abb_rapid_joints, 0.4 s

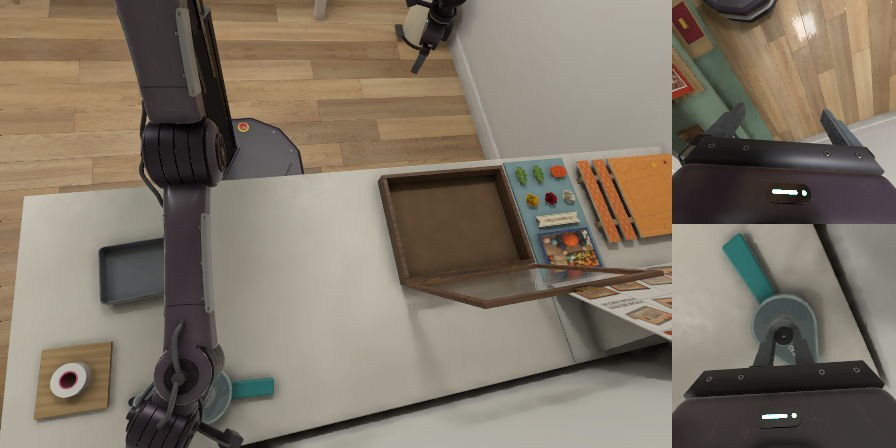R joints 20 31 63 46 27 -80 89, 276 -723 57, 0 0 -100, -4 -100 0, 25. L joints 6 1 10 84 -5 -90 -4, 481 287 48, 0 0 -100, 0 100 0, 110. Torso joints 871. Base. Camera 365 -578 777, 6 35 -94, 94 31 17
T_ROB_R: MoveAbsJ [19.8,30.9,62.8,45.5,27.0,-80.4,89.0], vmax, fine, tool0;
T_ROB_R: g_MoveTo 24.6;
T_ROB_L: MoveAbsJ [6.3,1.0,9.5,84.0,-5.1,-90.3,-4.5], vmax, fine, tool0;
T_ROB_L: g_MoveTo 110.0;
Set_torso [871.0];
Set_base [0.0,0.0,0.0];

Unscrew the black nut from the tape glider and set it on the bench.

T_ROB_R: MoveAbsJ [15.6,31.2,63.4,47.1,5.5,-81.7,62.6], vmax, fine, tool0;
T_ROB_R: g_MoveTo 0.0;
T_ROB_L: MoveAbsJ [6.3,1.0,9.4,84.0,-5.1,-90.4,-4.4], vmax, fine, tool0;
Set_base [-0.1,0.0,0.0];
